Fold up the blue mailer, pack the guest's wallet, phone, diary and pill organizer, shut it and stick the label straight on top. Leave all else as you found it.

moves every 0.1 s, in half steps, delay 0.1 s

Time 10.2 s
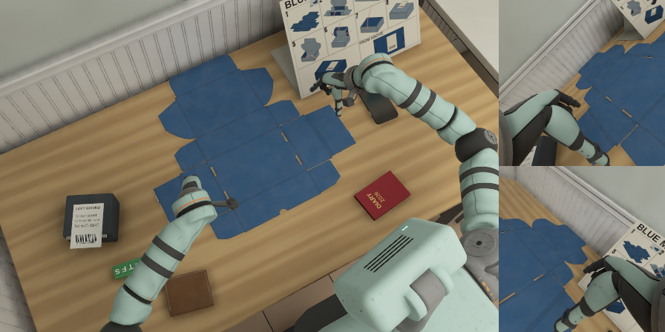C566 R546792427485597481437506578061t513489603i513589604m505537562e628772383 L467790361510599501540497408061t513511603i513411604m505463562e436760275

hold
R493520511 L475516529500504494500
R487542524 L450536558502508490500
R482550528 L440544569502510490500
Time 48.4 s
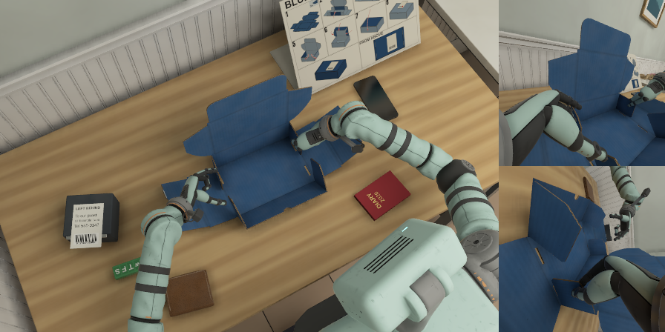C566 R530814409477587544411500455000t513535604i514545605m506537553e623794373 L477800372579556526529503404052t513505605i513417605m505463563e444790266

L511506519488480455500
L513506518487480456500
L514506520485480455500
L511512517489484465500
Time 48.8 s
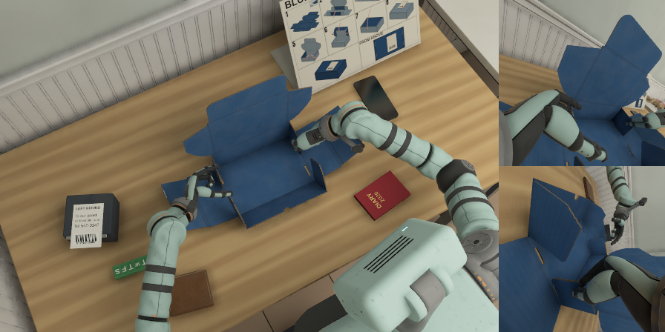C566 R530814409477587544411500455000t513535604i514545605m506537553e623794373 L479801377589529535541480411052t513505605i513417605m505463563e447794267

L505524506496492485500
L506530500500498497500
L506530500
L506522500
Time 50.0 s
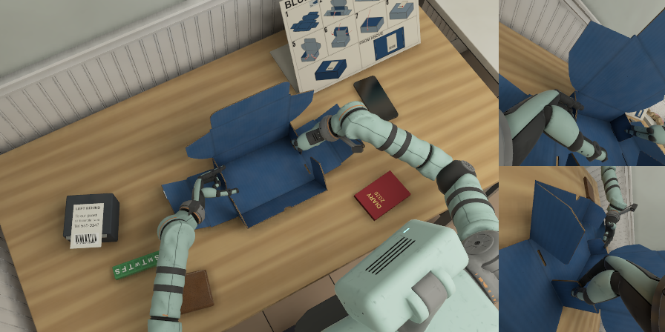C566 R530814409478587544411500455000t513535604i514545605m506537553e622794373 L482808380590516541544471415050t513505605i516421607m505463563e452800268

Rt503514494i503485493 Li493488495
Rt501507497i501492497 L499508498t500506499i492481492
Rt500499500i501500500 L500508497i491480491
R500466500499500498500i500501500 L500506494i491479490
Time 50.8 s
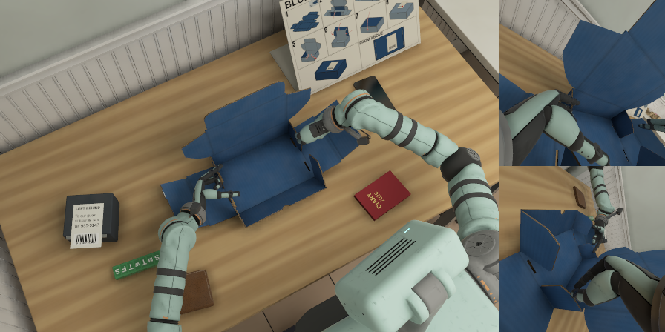C566 R531802407480589540411500455000t513533604i514547605m506537553e623786378 L483807378590517541544472415063t513510603i515407602m505463563e451800267

R536482431455502478500t499488500i499512500m500499503 Li489493494
R532506436459502480500m500500506 Li489494495
R527534448465500483500i500505500m500500505 Li489494495
R517548467477500488500t500497500 L497510500i489496496
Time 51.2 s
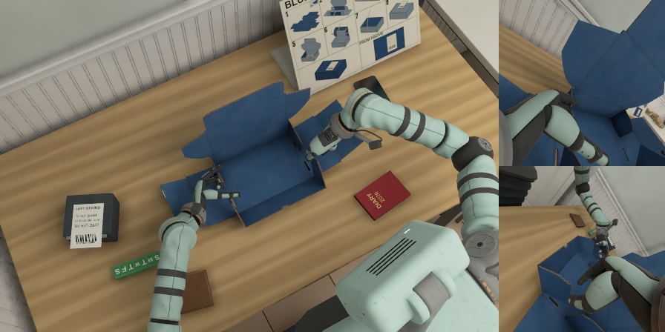C566 R540799390496600509410500456014t512521604i513558605m506537558e627778381 L483807378590517541544472415063t513511603i514406602m505463563e451800267

R507548486489500493500m500499503 Li489497496
R500532497m499500502 Li489497497
Li489497497
R499502498 Li489497497
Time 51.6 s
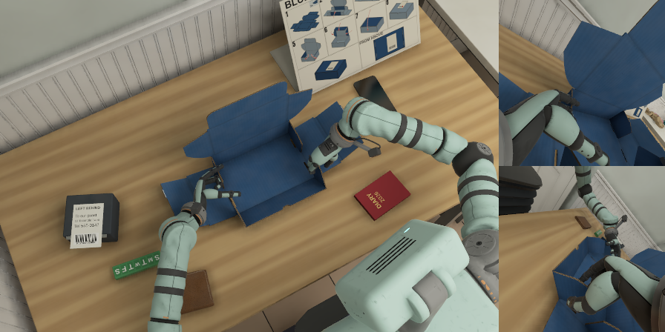C566 R542808387500600501410500456015t512520604i513559605m505536562e628782379 L483807378590517540543472414062t513511603i513408603m505463563e451800267

Rm500501501
Li489499497
hold
Rm500500501 Li489499497
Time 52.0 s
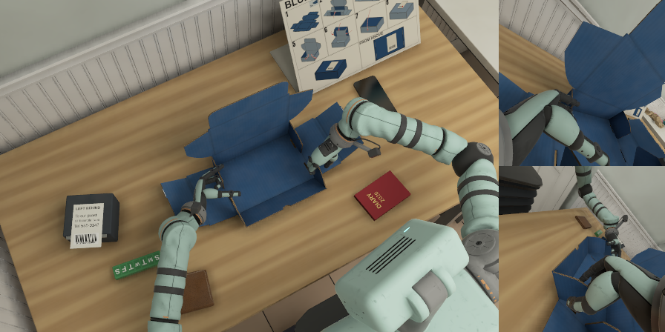C566 R542808387500600501410500456016t512520604i513559605m505537562e628782379 L483807379590517540543472414062t513511603i513409603m505463563e451800267

R496498498
Li490499497
hold
R499498498
Li490499498
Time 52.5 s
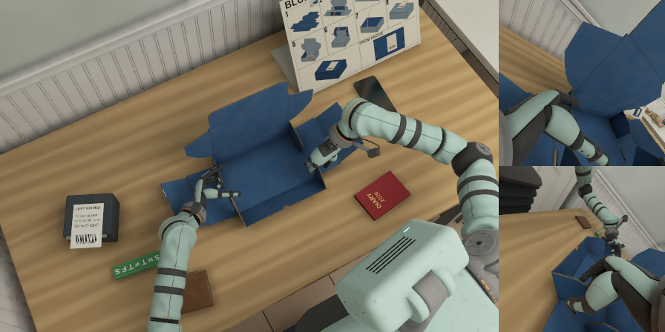C566 R541808387500600501410500456016t512520604i513559605m505537563e628782379 L483807379590517540543472414061t513511603i513411603m505463563e451800267

Li490501498
Li490503499
Li490504500
Li491505500
Li491506500
Li491507500
hold
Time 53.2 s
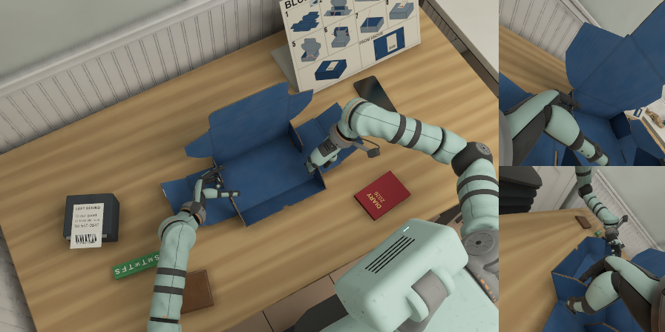C566 R541808387500600501410500456016t512520604i513559605m505537563e628782379 L483807379590517540543472414058t513511603i513416605m505463563e451800267

Li492504500
Li493503499
hold
hold
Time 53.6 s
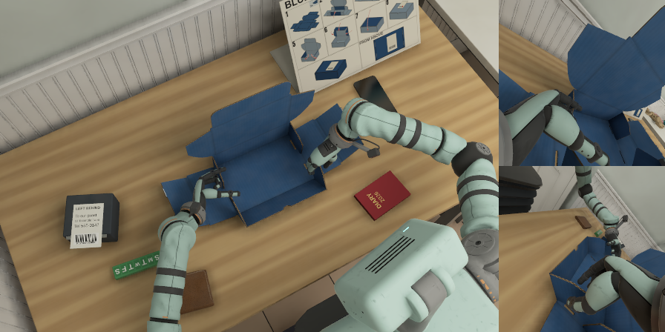C566 R541808387500600501410500456016t512520604i513559605m505537563e628782379 L483807379590516540543472415056t513511603i512420606m505463563e451800267

Rt500505500i500496500
Li494499499
Ri500496500
Rt500504500i500496500
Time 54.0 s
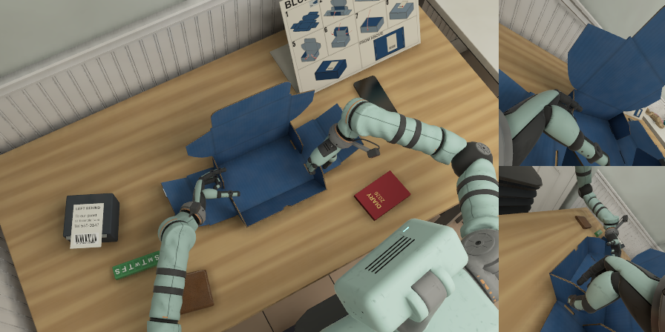C566 R541808387500600501410500456010t513523604i513556605m505537563e628782379 L483807379590516540544471415056t513511603i512422606m505463563e451800267

Rt500503500i500496500
Rt500504500i500496500
Rt500504500i500496500 Li495500499
Rt500504500i500496500m500500499
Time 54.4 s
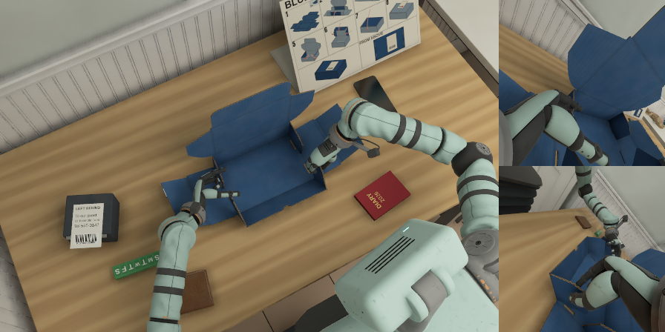C566 R541808387500600501410500456005t513527604i513552605m505537563e628782379 L483807379590516540544471415056t513511603i512422606m505463563e451800267

Rt500504500i500495500
Rt500504500i501495500 Li495499499
Rt500504500i501495500
Rt500504500i501495500
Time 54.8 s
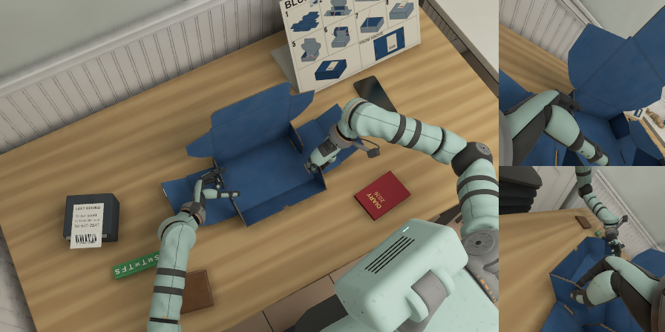C566 R541808387500600501410500456000t513531604i514547606m505537562e628782379 L483807379590516540544471415055t513511603i513422606m505463563e451800267

Rt500501500 Li495499499
Rt501506498i501494497
Rt501512495i502488494m500500497
Rt502517493i503485493
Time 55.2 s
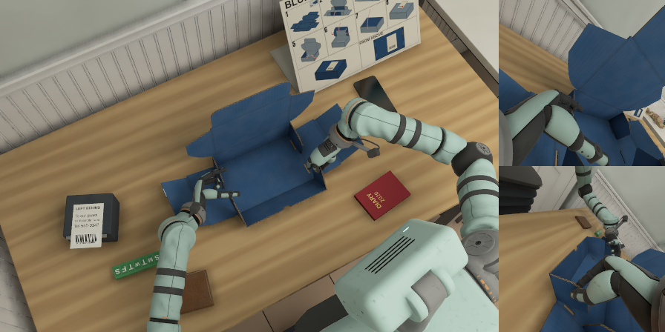C566 R541808387500600501410500456000t513532605i514544606m505537562e628782379 L483807378590516540544471415056t513511603i513422606m505463563e451800267

R495498507497500500500e487506500
R485500526492500496500m500500497 Li495499499
R477506541486500493500t501515494
R475512545485500492500m500500497
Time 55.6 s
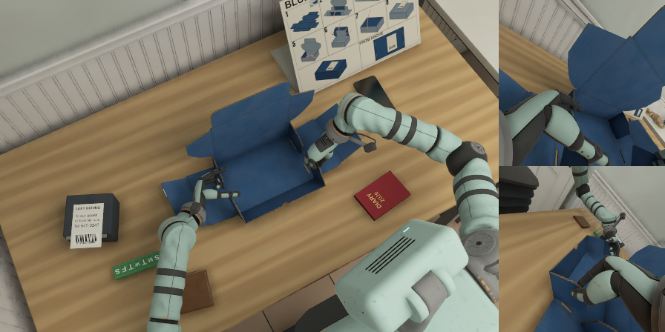C566 R539809390502600496410500456000t513534604i514544605m505537558e625782380 L483807378590517540544471415056t513511603i513421606m505463563e451800267

R482514534489500493500
R493508516m500500498
R500502503500500500500
Rm500500498
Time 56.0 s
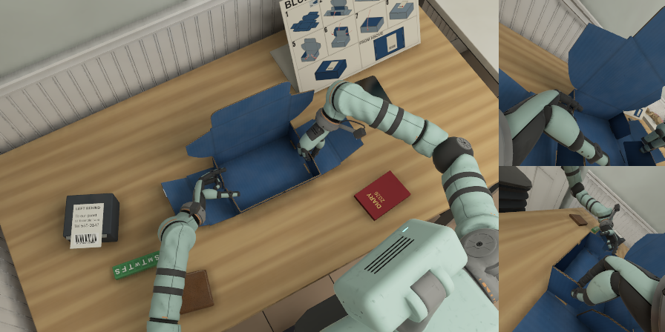C566 R536811396506599489410500456000t513534604i514544605m505537556e617780381 L483807378590516540544471415055t513511603i513422606m505463563e451800267

hold
hold
Rm500501498 Le491488502
Le479472502
Le474464504
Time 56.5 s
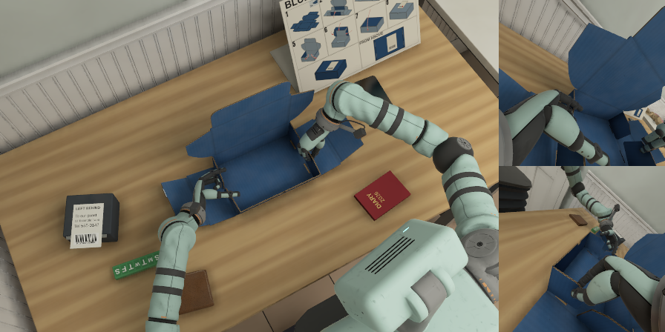C566 R536811396505599489410500456000t513534604i514544605m505537553e617780381 L483807378590516540544471415055t513511603i513422606m505463563e450799267

Li495500500
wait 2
Li495500499
Li495499499
hold
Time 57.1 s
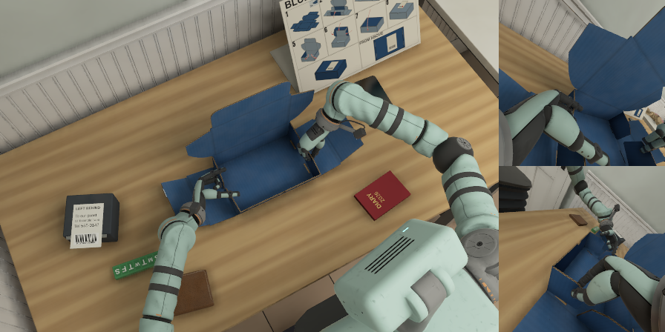C566 R536811396505599489410500456000t513534604i514544605m505538553e617780381 L483808378590517540544471415056t513511603i513421606m505463563e447794267

Li495498498
R495508510499500498500 Li495498498
R488522526492500496500 Li495497498
R488522523492500496500 L500510497504500502500
R495512510 L502516496515500508500
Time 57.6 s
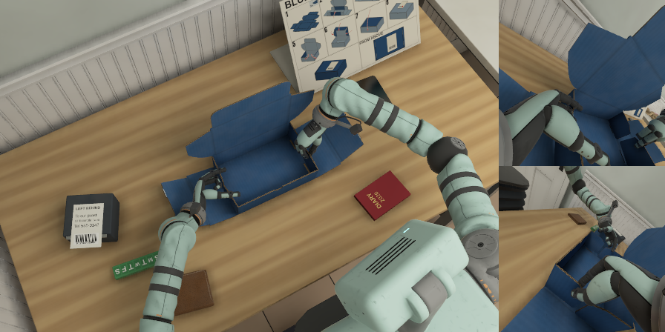C566 R534813399507599484410499456000t513534604i514544605m505538553e613780382 L483808378590517540544472414056t513511603i513421606m505463563e447794267

L502520493523500512500i495497499
L502520496524500513500i495498499
L500520497522500510500
L500518497519500510500
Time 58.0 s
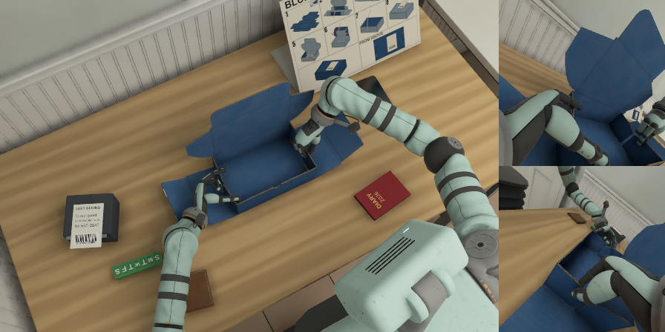C566 R534814400507598484410499456000t513534604i514544605m505538553e611780382 L483810378588517544545493411056t513511603i513420606m505463563e454803265

L503516500514496507500i495500499
L507514502507490505500t493500500
L508512501503492503500t490500500i495500500
L506510500501496502500i495500500
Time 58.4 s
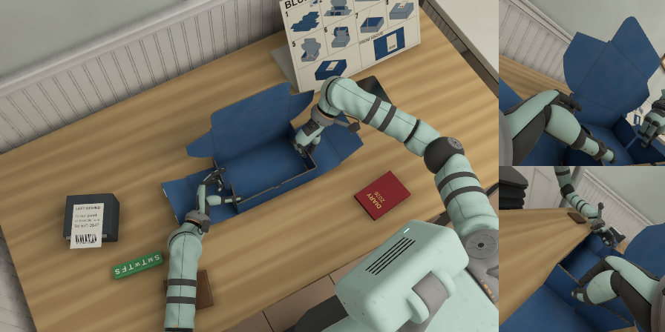C566 R534814400507598484410500456000t513534604i514544605m505538553e611780382 L483811378585517549549504413057t522511603i513421605m505463563e459809264

Lt487499500i496502500
Lt486499500
Lt484499500
Lt483499499
Lt481498499i496500499
Lt480499499i497499500
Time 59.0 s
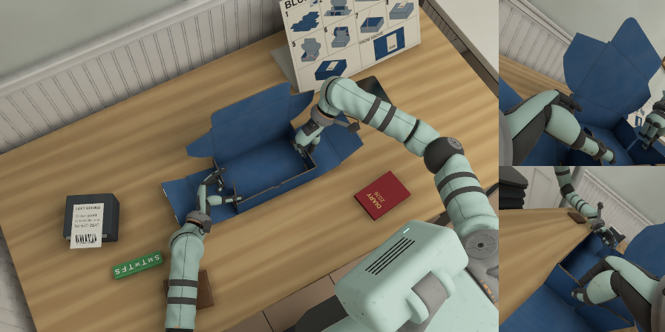C566 R534814400507598484410500456000t513534604i514544605m505538553e611780382 L484811378585517550550504414056t522511603i512422606m505463563e459809263

Rt501512495i502488495 Lt479494500i497503501
Rt501505498i501495498 L504512502t477494500
R500496500t500499500i500501500 L503512503t477493499i498505500
R500452500 Lt474493498i498501499
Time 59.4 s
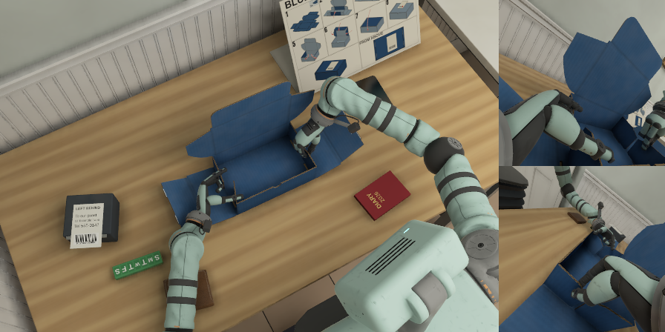C566 R534814400507598484410500456000t512533604i514544605m505538553e611780381 L484811379585517550550503414053t521509604i512424607m505463563e459809264

R504406502500504500500t501499500i500502500 Lt486494501i500496500m500500499
R518414511496522501500t501498500i500502500 Lt492489502i501497500m500500498
R532448523491540502500t500493500i499508500m500500502 Lt494489502m500500497
R540476529491548502500t500487500i499513500m500499506 Lt491492502i499497500
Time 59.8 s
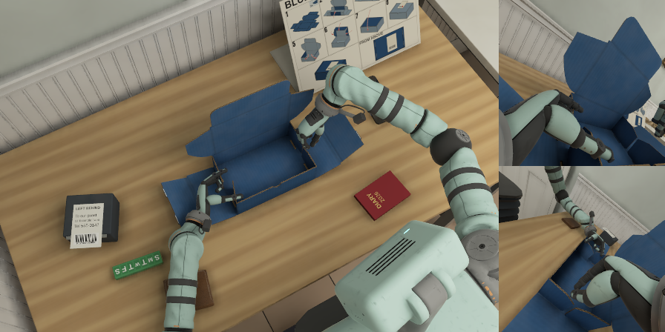C566 R536800401506598483407499463000t513532604i514546605m505538553e615773384 L483811378585517550550503413052t521508604i513424607m505463562e459808264

R543494529491550502500t500486500i499516500m500499504 Lt490497501i499495499m500500497
R542498528493550504500t500489500m500499506 Lt489499501i498494499
R542500528493550504500m500500504 Lt489499500i498494498
R540500526490548503500m500500505
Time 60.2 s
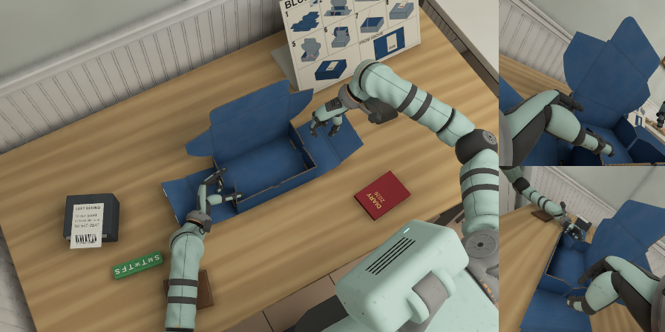C566 R544797406497597477400496496016t513520604i513559605m505537557e630772382 L484811379585517550550504413049t524505605i515423607m505463559e460809264

R540500526490548503500 Lt489499500i498496499m500500501
R540498526493550504500 Lt489500500
R540498526493550504500e548498480 Lm500500502
R540498526491550502500
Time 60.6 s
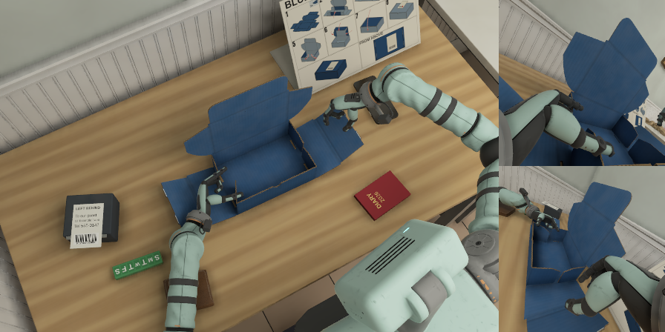C566 R554797413483595474408494539022t513516604i513563605m505537562e643771378 L484811379585517550550504413051t524505605i515421607m505463559e460809264

R540500526491550502500 L501508502i498496499
R539500525491550502500 Lt489500500m500500501
R539500525491550502500
R540500526491550502500 Lm500500501
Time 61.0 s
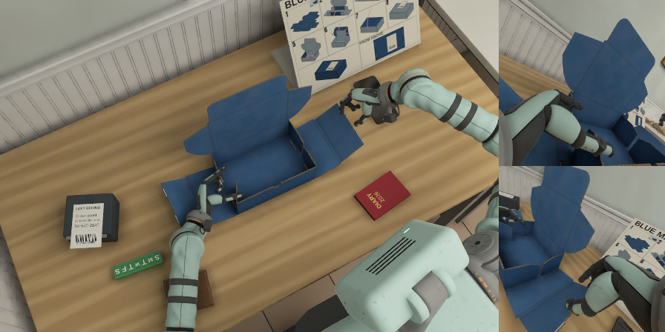C566 R562796418472593477430496571022t513515604i513563605m505537562e653769374 L484811379585517550550504413052t524506604i515420607m505463560e460809264

R538498523494546502500
R523498515496530501500
R507498505
Lm500500501
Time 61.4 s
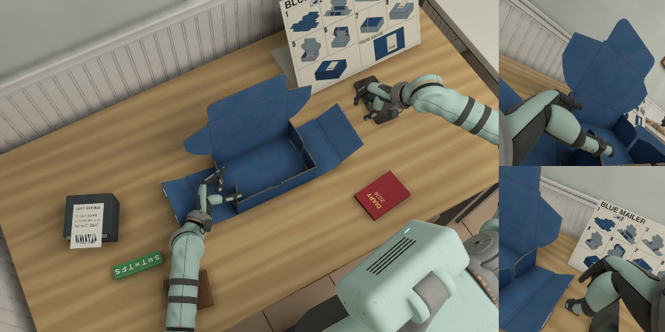C566 R570796423463591482455499589022t513515604i513563605m505537562e659765371 L484811379585517550550504413052t524506604i515419607m505464560e460809264

hold
hold
Rt500495501i500506500m500501503
Rt500481500i501522497m499508518
Rt500466494i503536491m498536534
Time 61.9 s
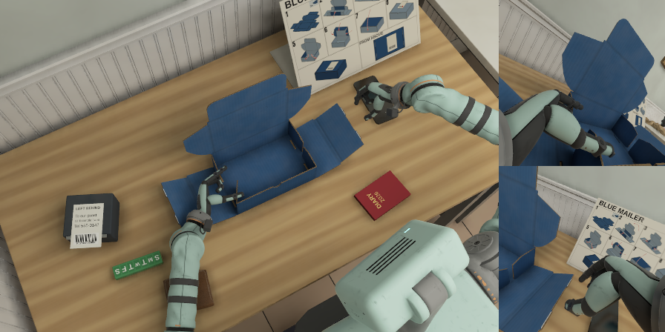C566 R570796423463591482457500590026t513513605i513566605m505537564e659764371 L484811379585517550550504413052t524506604i515419607m505464561e460809264

Rt499461486i504535488m498562527
Rt500471486i503527487m499562512
Rt499484489i503514491m500541497
Rt501493494m500521493
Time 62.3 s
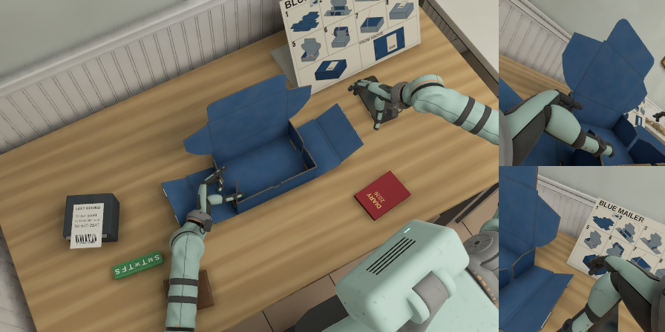C566 R570796423463591482456500590081t512477596i516603595m503590598e659764371 L484811379585517550550504413052t524506604i515419607m505464561e460809264

Rt501497497
Rt501498498
Re501490502
Re503476503
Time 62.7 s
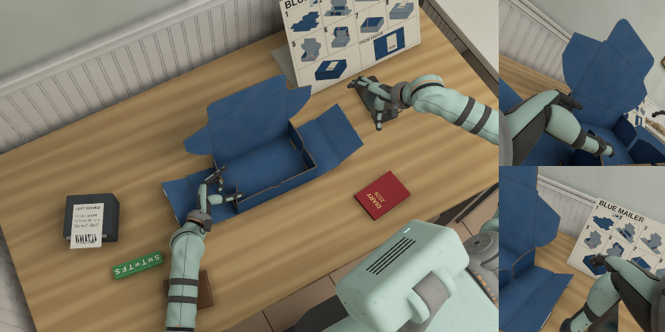C566 R570796423463591482456500590081t513469589i518610590m503611591e659764371 L484811379585517550550504413052t524506604i515419607m505464561e460809264

Re503472503
hold
hold
hold
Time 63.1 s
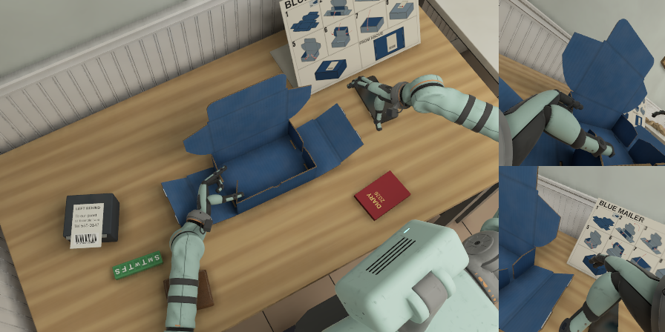C566 R570796423463591482456500590081t513468589i518610590m503611591e659760371 L484811379585517550550504413052t524506604i515419607m505464561e460809264

R511548509502500509500t500505505i500495505m500494505
R520598514503500516500t500511509i500489509m500489509
R515616511502500512500t500511509i500488509m500488509
R498610504504500507500t500509506i500486509m500487509
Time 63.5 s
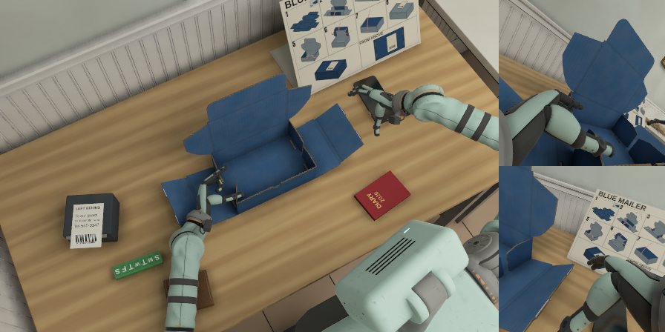C566 R572810425457589483456496590081t513475595i518603596m503604597e661766369 L484811379585517550550504413052t524506604i516419607m505464561e460809264

R470566486514500514500t500505503i500487508m500487507
R444518468526502525500t500504502i500488506m500487505
R439494462536506527500t500505502i500488503m500488502
R447488466542514522500t500506503i500496501m500495500
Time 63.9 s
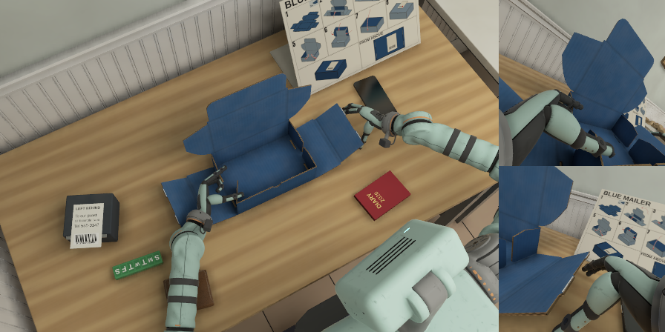C566 R564822422445583496459477588081t513482600i518588604m503588605e659781364 L484811379585517550550504413052t524506604i516419607m505464561e460809264

R454486471541526515500t500508503i500497500m500496500
R458482472538534507500t500510503i500499500m500498500
R455474472533534498500t500503501i500495501
R448466473528526492500t500512502i500489501m500494500
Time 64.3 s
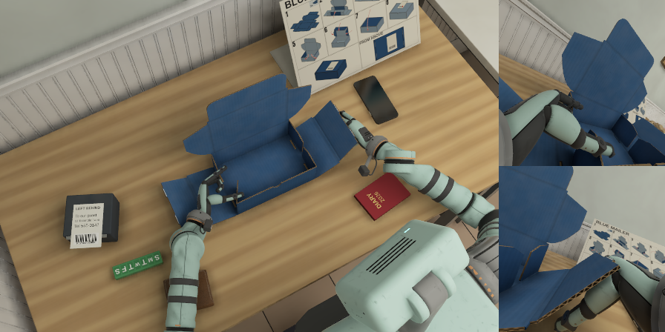C566 R554818416441575530478449583078t513492604i518583605m503583605e649810346 L484811379585517550550504413052t524506604i516419607m505464561e460809264

R445456476519502489500t500504501i500499500m500499500
R444450477513480484500i500503500
R442456475510464481500i500506499
R441464477509454479500i500505499
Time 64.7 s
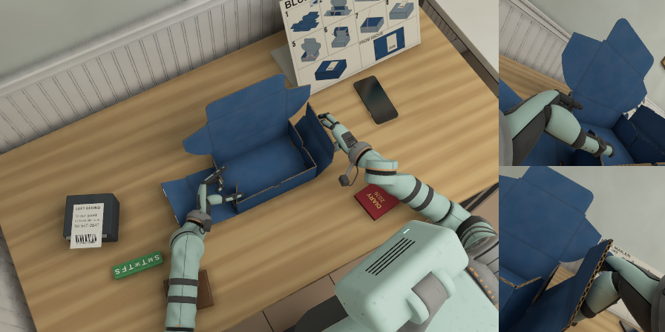C566 R542809411447575539469440574071t513497605i517580606m503581605e636816345 L484811379585517550550504413052t524506604i516419607m505464561e460809264

R450476482506450482500i501503499m500501500
R460488487504450483500
R468498490500450482500
R474506494498450479500
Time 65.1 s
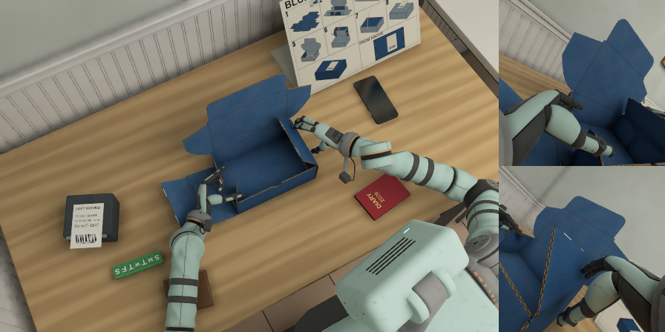C566 R532806407447582523437444554074t513497605i517584605m503582605e639801363 L484811379585517550550504413052t524506604i516419607m505464561e460809264

R477512498497456471500i501499501
R480520501494462465500
R480528501492472457500i501498501
R483532501494484455500i500498500
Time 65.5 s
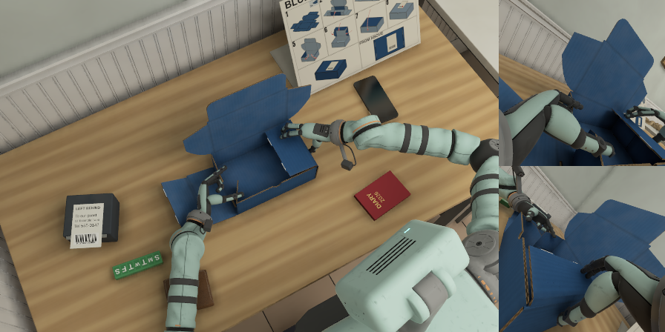C566 R528810406463593506413463531075t513497605i518584605m503584605e637777379 L484811379585517550550504413052t524506604i516419607m505464561e460809264

R490520501495492470500m500497501
Rm500497501
R500500500m500497501
hold
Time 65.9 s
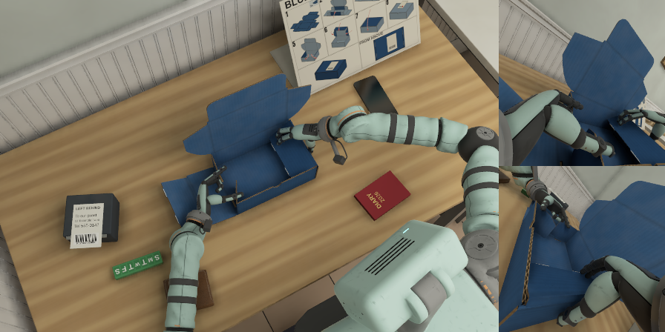C566 R526814406479598502406479527074t513497605i518582605m503584605e629770383 L484811379585517550550504413052t524506604i516419607m505464561e460809264

Rm500496500
R498500501502498499500i500499500m500499500
R496504501504488492500t500504500i500495500m501500500
R491510502509474482500m500501500
